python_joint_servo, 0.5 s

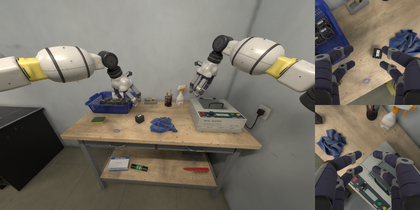R joints 108 31 -87 59 -79 91 -101, 936 -326 260, 23 21 -95, 67 -75 0, 35, tips 29 -30 235, 29 30 234, -29 30 234, -29 -30 234. L joints 114 29 -104 76 -75 70 -80, 920 191 196, 35 -21 -91, -58 -81 -3, 92, tips 29 59 234, 29 -59 234, -29 -58 234, -29 58 234. Torso joints 565. Camera 162 -2 558, 88 -2 -47, -2 -100 0
right.servo_j([1.889, 0.536, -1.517, 1.026, -1.378, 1.586, -1.771])
right.gripper.move(0.035)
right.move_thumb(0.029, -0.030, 0.235)
right.move_index(0.029, 0.030, 0.234)
right.move_middle(-0.029, 0.030, 0.234)
right.move_ring(-0.029, -0.030, 0.234)
left.servo_j([1.994, 0.504, -1.818, 1.328, -1.312, 1.220, -1.392])
left.gripper.move(0.092)
left.move_thumb(0.029, 0.059, 0.234)
left.move_index(0.029, -0.059, 0.234)
left.move_middle(-0.029, -0.058, 0.234)
left.move_ring(-0.029, 0.058, 0.234)
torso.move(0.565)

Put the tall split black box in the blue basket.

right.servo_j([1.888, 0.538, -1.517, 1.030, -1.378, 1.583, -1.769])
right.move_index(0.029, 0.031, 0.234)
left.servo_j([1.894, 0.504, -1.817, 1.397, -1.306, 1.126, -1.490])
left.move_ring(-0.029, 0.059, 0.234)
torso.move(0.566)
